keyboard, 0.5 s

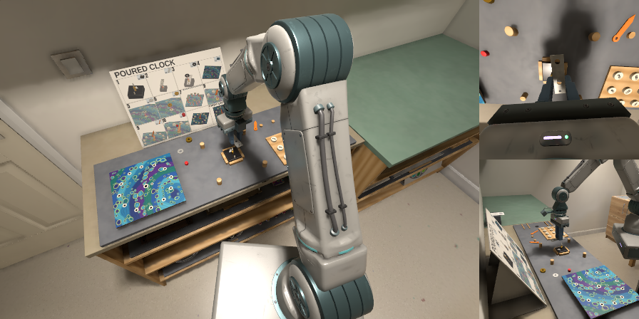R -15 595 535, 0 100 -1, 84 0 55, 23. Base. Camera 696, 0 80 59, 100 0 0

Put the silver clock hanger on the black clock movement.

> a11 f10 s9 e5 x8
